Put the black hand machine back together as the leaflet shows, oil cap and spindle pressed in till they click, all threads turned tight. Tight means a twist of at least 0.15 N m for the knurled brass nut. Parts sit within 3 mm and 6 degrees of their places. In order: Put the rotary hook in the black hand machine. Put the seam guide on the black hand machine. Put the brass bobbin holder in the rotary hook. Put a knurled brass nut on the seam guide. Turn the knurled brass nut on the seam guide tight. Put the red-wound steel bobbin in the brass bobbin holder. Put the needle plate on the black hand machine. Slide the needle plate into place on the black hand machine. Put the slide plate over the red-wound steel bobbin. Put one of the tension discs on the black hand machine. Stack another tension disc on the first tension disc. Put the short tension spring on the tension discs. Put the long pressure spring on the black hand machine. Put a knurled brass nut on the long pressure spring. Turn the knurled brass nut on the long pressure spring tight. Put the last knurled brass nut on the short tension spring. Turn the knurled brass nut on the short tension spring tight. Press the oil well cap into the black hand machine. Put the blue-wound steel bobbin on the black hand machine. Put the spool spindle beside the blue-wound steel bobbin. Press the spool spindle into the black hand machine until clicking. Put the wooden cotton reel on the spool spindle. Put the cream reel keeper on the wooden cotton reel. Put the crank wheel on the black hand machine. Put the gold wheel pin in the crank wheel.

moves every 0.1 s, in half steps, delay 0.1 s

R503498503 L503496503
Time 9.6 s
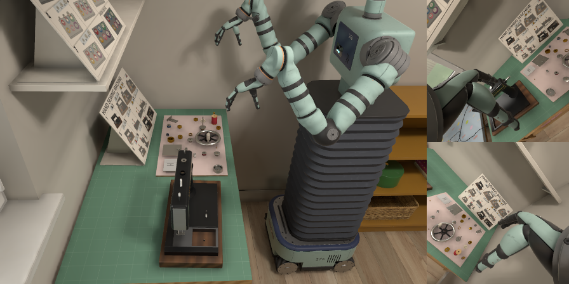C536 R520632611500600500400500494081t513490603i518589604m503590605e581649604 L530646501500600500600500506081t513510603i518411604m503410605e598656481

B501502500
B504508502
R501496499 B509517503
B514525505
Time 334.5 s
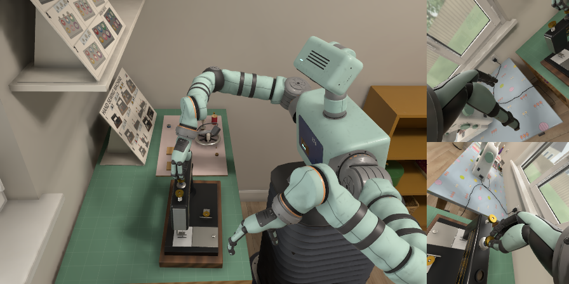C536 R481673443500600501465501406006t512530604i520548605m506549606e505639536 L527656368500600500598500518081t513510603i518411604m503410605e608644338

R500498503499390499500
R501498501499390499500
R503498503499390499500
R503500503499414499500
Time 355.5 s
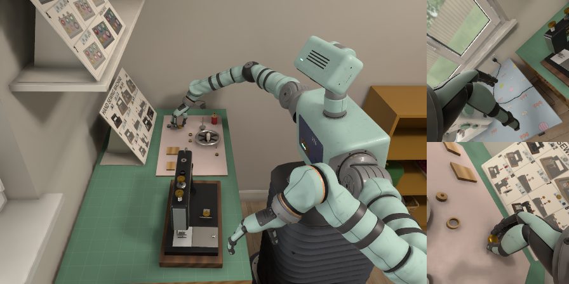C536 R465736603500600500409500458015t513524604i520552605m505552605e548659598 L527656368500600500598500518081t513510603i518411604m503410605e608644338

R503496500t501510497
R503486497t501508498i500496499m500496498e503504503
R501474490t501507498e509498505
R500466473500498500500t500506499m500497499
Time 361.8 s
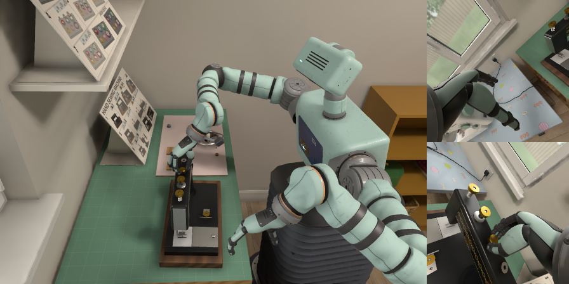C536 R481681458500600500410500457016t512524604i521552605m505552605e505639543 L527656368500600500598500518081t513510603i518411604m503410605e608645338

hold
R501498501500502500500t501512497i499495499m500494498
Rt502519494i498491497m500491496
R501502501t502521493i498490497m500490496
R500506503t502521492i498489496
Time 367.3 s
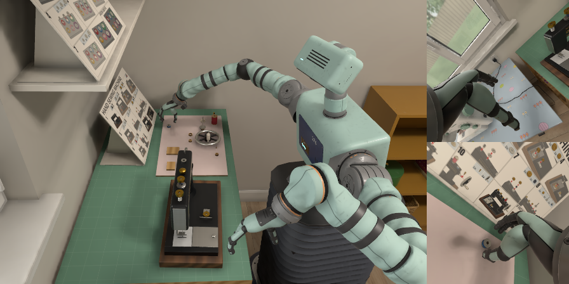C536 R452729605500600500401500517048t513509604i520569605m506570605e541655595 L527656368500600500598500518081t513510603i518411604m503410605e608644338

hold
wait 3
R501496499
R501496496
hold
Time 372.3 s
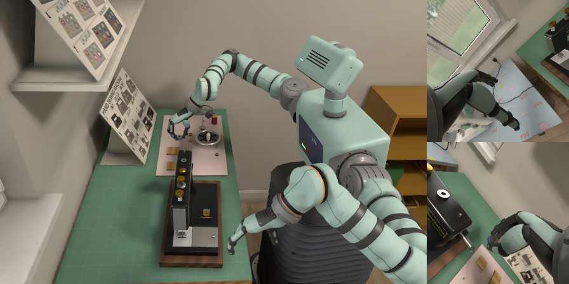C536 R476679501500600501402500481015t513525604i520552605m506552605e523638578 L527656368500600500598500518081t513510603i518411604m503410605e608644338

R524468436499492499500
R520478448500494500500
R515486459500496500500
R511492472t499504499m499498499
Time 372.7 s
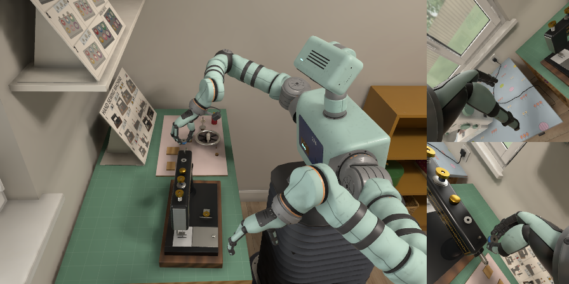C536 R480674487500600501403500475015t513525604i520552605m506552605e516635568 L527656368500600500598500518081t513510603i518411604m503410605e608644338

R507498483497498500500t499503499
hold
R503498500t500503500i500499500
hold
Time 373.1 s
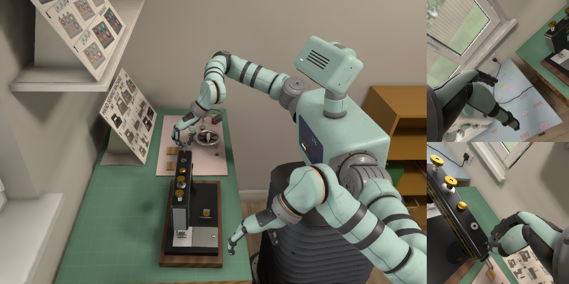C536 R481674483500600500403500474015t512524604i520551605m505552605e514634564 L527656368500600500598500518081t513510603i518411604m503410605e608644338

hold
hold
hold
R502498504
hold
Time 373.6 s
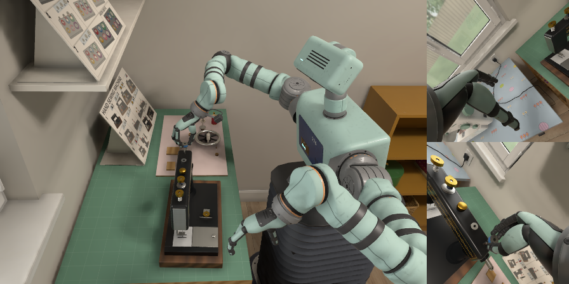C536 R481673483500600499403500474015t512524605i520552606m505552605e514634564 L527656368500600500598500518081t513510603i518411604m503410605e608644338

R502498504
hold
hold
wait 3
R501504501
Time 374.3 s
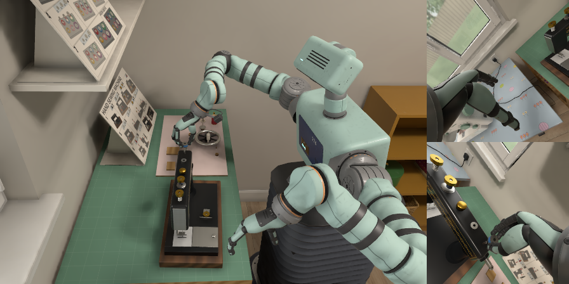C536 R481674484500600499403500474015t512524605i520552606m505552605e514634565 L527656368500600500598500518081t513510603i518411604m503410605e608644338

R500512500
R500516500
R500514500
R501508501
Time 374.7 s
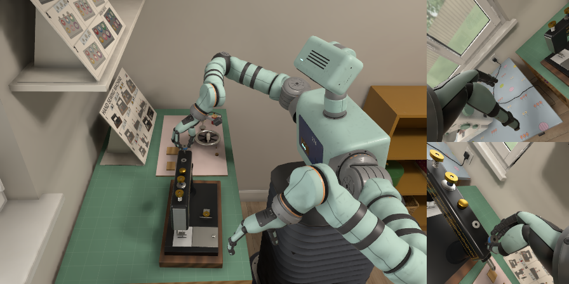C536 R481677483500600500403500474015t512524605i520552606m505552605e513636564 L527656368500600500598500518081t513510603i518411604m503410605e608644338

R501504501
hold
hold
hold
R503500503
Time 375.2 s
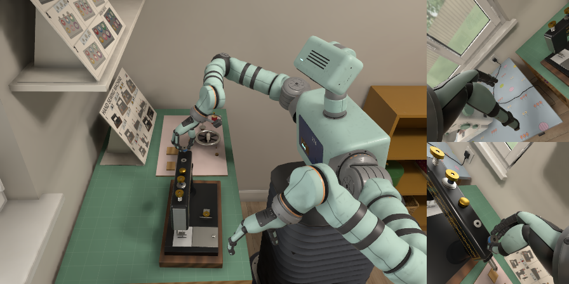C536 R481678483500600499403500474015t512524605i520552606m505552605e513637564 L527656368500600500598500518081t513510603i518411604m503410605e608644338

R503502503
R500504503
R500504503
hold
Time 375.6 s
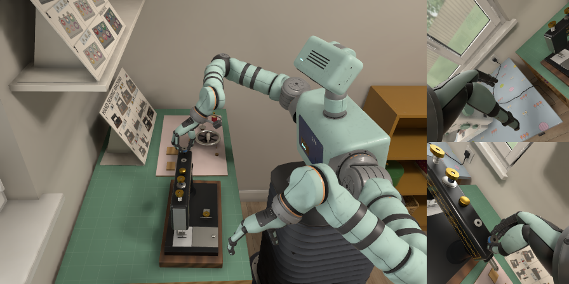C536 R481679483500600499403500474015t512524605i520551606m505552605e513638565 L527656368500600500598500518081t513510603i518411604m503410605e608644338

hold
hold
R503504503
R503508503
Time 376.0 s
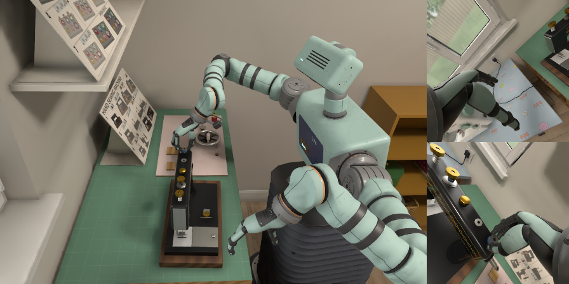C536 R481680484500600499403500474015t512524605i520551606m505552605e513638565 L527656368500600500598500518081t513510603i518411604m503410605e608644338

R501508501
R501506501
hold
hold
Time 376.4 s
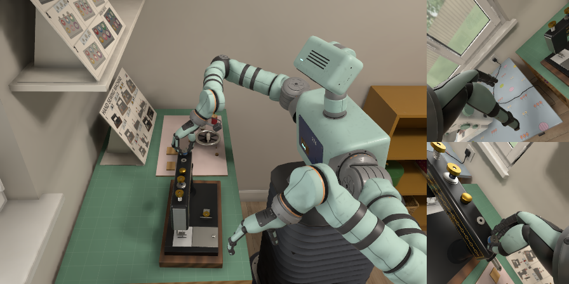C536 R481682484500600500403500474015t512524605i520551606m505552605e513639565 L527656368500600500598500518081t513510603i518411604m503410605e608644338

hold
Re497518497
Re494546495
R501498501t501504499i500498499m500499500e492570491
Re492578485
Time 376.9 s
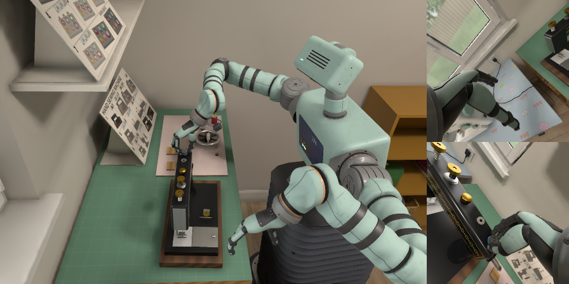C536 R481682483500600500403500474015t512524605i520551606m505552605e513644564 L527656368500600500598500518081t513510603i518411604m503410605e608644338

R501498501501500501500t501505499i500497499m500498500e495580482
Ri500498500e497576476
Rt500502500i500499500m500499500e500550482
Rt500499500i500501500m500501500
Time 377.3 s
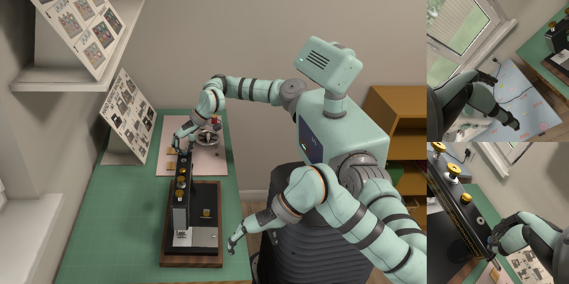C536 R481682483500600500403500474014t513524605i520551605m505552605e511660561 L527656368500600500598500518081t513510603i518411604m503410605e608644338

Ri500502500m500502500
R503496503t500498500i500503500m500503500
R502484504t500497500i500503500m500503500
R500470506t500495500i500506500m500505500
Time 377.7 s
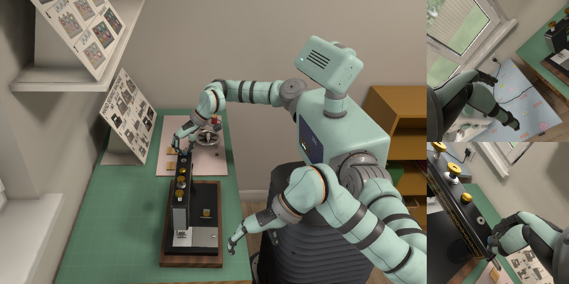C536 R481682483500600500403500474018t512523605i520553605m505554606e512662560 L527656368500600500598500518081t513510603i518411604m503410605e608644338

R501466523t500490500i500511500m500510500
R504470544t500486500i500515500m500515500
R510488570500498500500t500487500i500514500m500514500
R513508591500496500500t500492500e550518579
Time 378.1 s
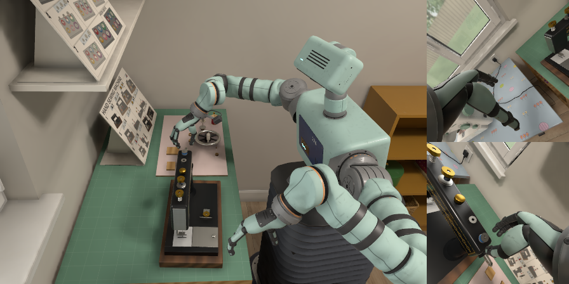C536 R481676488500600500403500474037t512514605i520563606m505564606e513657564 L527656368500600500598500518081t513510603i518411604m503410605e608644338

R519524599e565528584
R523534598499496499500
R525542592501496499500
R527548590501496499500
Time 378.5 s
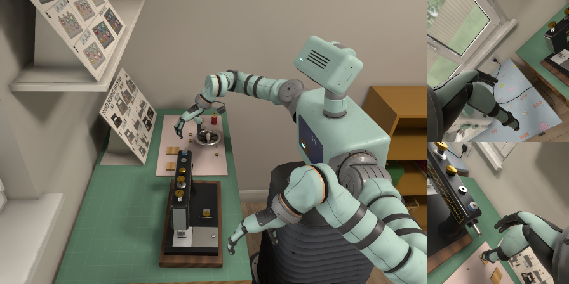C536 R484680508500600499404499471054t512506605i520572606m505572606e527662583 L527656368500600500598500518081t513510603i518411604m503410605e608644338

R527550588501496499500e598520568
R528552586501496499500e598524555
R526554585e599526545
R525554586501498501500e601534534
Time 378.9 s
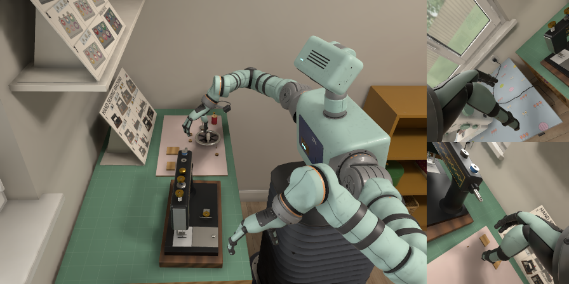C536 R490692527500600499405500468054t512506605i520572606m505573606e549666598 L527656368500600500598500518081t513510603i518411604m503410605e608645338

R524554588501498501500e600550519
R524554588501498499500
R521554588
R517552590
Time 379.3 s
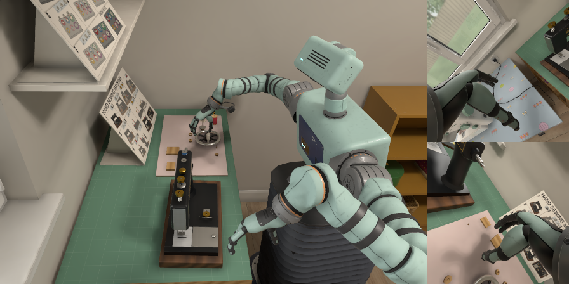C536 R495703546500600499406499465054t512506605i520572606m505573606e571675603 L527656368500600500598500518081t513510603i518411604m503410605e608644338

R513550591e567540490
R510548594e557536487
R507544594e540526488
R503538596
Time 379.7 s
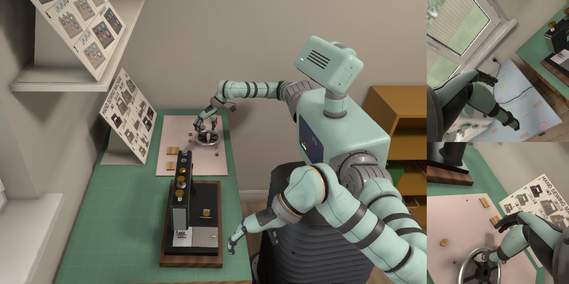C536 R498715566500600499406500465054t512506605i520572606m505573606e587683601 L527656368500600500598500518081t513510603i518411604m503410605e608644338

R497534594
R491530591
R489524581
R487518569e484512494
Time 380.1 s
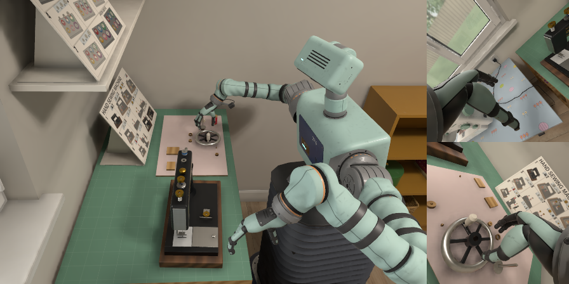C536 R498723587500600499406500465054t512506605i520572606m505573606e591685600 L527656368500600500598500518081t513510603i518411604m503410605e608644338

R488518553
R490516542
R495514527
R495510514
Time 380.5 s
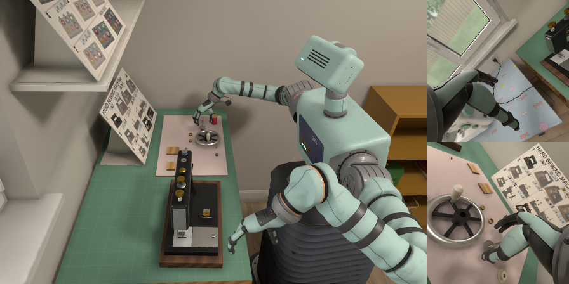C536 R495727600500600499406500466054t512506605i520572606m505573606e587687599 L527656368500600500598500518081t513510603i518411604m503410605e608644338

hold
R501498501
hold
hold
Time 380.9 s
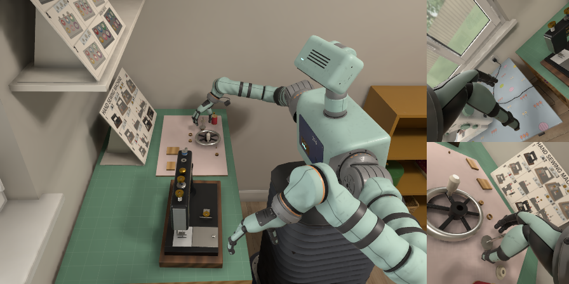C536 R494729602500600500406500466054t512506605i520572606m505573606e586688598 L527656368500600500598500518081t513510603i518411604m503410605e608644338

hold
hold
hold
R500496497
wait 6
R501510501t500504500i500496500m500495500
